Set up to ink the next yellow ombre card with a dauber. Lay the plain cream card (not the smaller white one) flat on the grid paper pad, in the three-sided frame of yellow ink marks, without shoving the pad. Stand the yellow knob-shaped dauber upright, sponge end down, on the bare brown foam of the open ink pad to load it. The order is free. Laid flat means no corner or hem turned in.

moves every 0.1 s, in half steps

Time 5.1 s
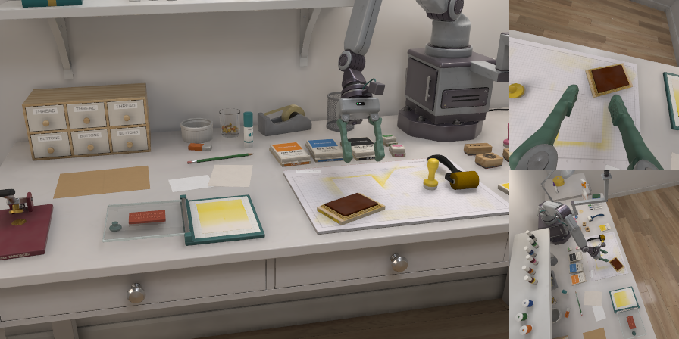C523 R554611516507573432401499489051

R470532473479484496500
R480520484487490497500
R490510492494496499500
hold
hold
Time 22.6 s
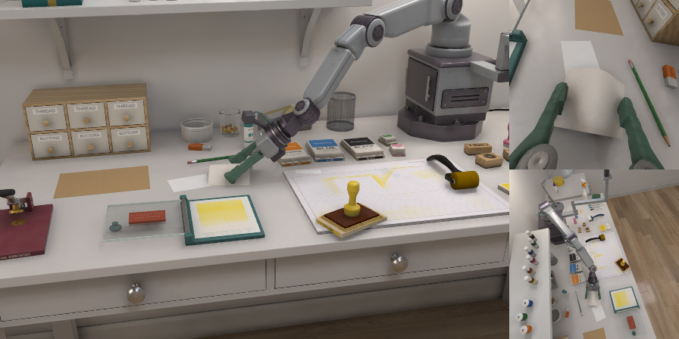C523 R482628546423564504505500600082

hold
hold
R502502500500500500496
hold
hold
hold
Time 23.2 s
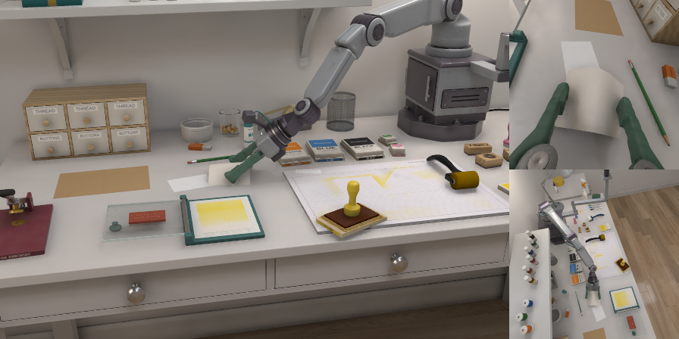C523 R482628546423564504505500600078

R500502502500500498495
R500498502
R502496502
hold
hold
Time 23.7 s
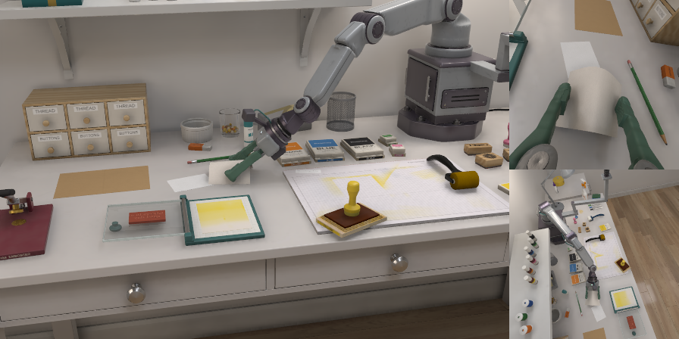C523 R482628546424564504505500600074

hold
R500500500500500500495
hold
hold
hold
R500498500
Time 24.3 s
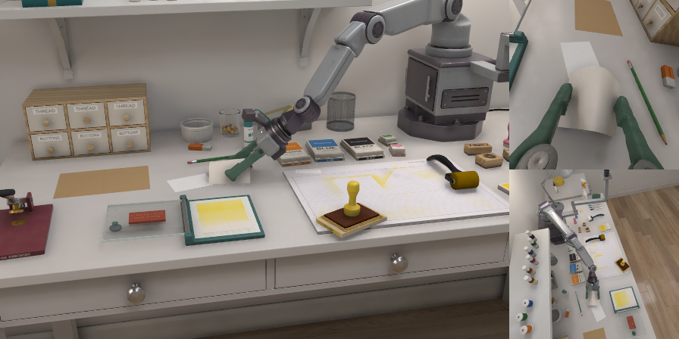C523 R482628546424564504505500600069

R500494500
R502484500500500502500
R504472499501502504500
R508456498502502508500
R512442498500500512500
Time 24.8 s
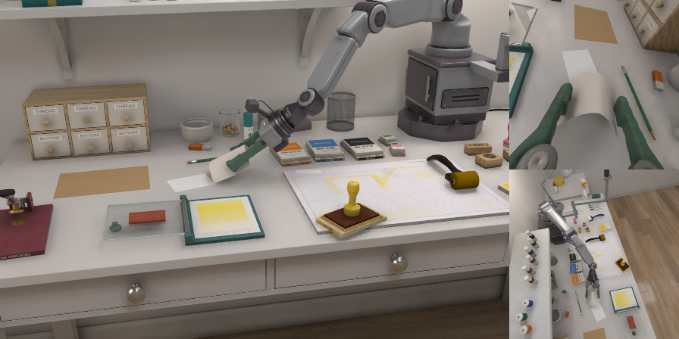C523 R484620546421561505506500600069

R512444498500500512500
R510456498500502510500
R508474498
R504490499501500504500
hold
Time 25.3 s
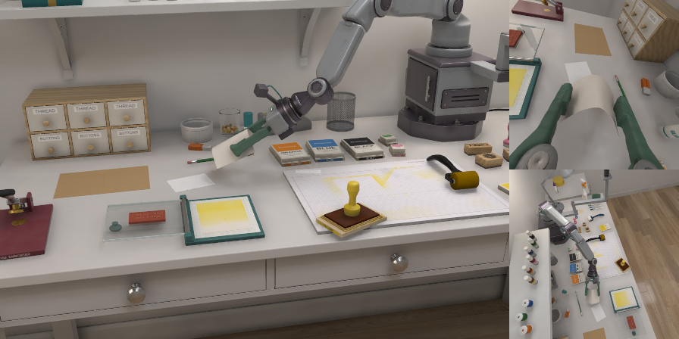C523 R486612545417556505506500600069

hold
hold
R513500495500500498500
R533500489501498496500
R559502478503496493500
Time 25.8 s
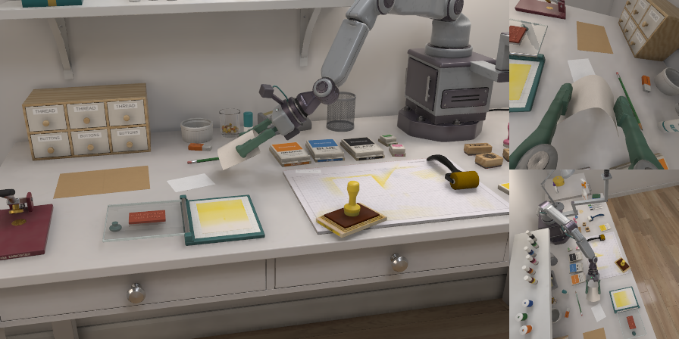C523 R490612544418557505505499600069

R579502469502494491500
R595502464502492491500
R601500463503490493500
R603500463503490493500
R605502462501490494500
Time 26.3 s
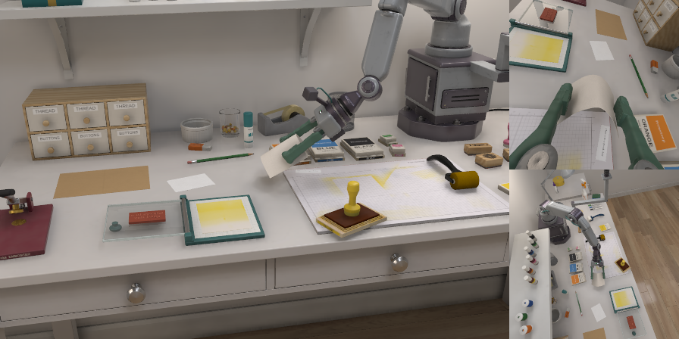C523 R516612534422562499497497600069

R605502462501488496500
R604502460501488496500
R602500461499488496500
R603502463498486498500
R595504464498486498500
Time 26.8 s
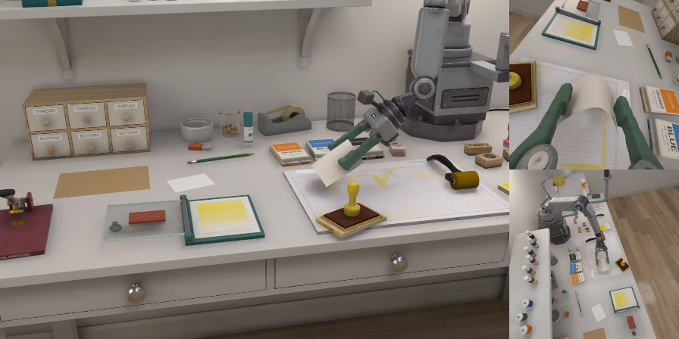C523 R542613525424564491486498599069

R583512467498488498500
R561528477498492498500
R536542488498494500500
R515544493
R504540497
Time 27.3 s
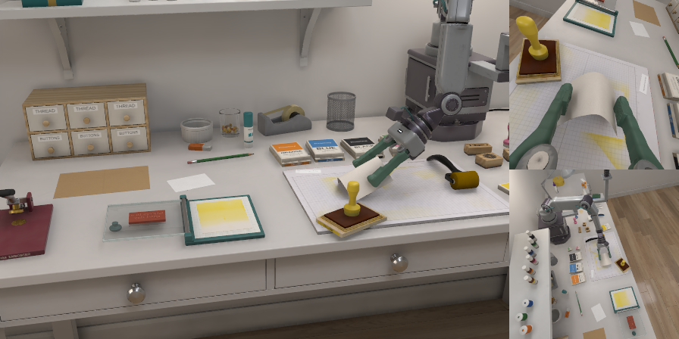C523 R556621520425564484479500598069

R500528500
R500518500500500498508
R500512500
R498512500500500500516
R498510500
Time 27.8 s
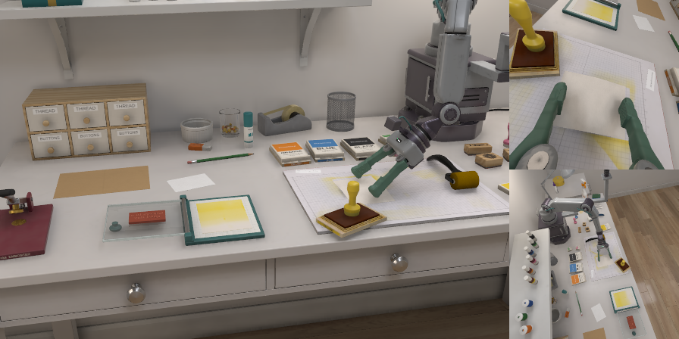C523 R556626520425564484479500598085

R498508500500500500514
R500506500
hold
hold
R500498498
R500488498
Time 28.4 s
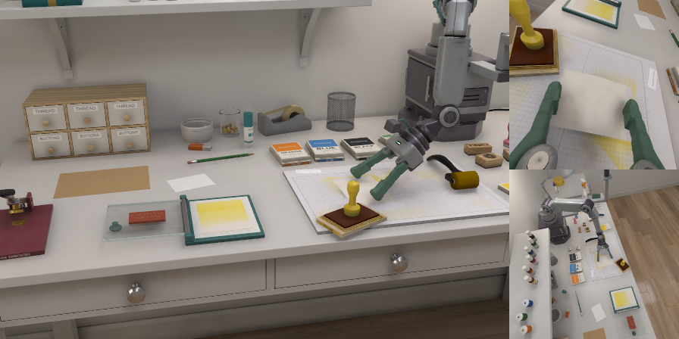C523 R555627520425564484479500598099

R500476500
R500460500
R500450500
R498454500
R498470502
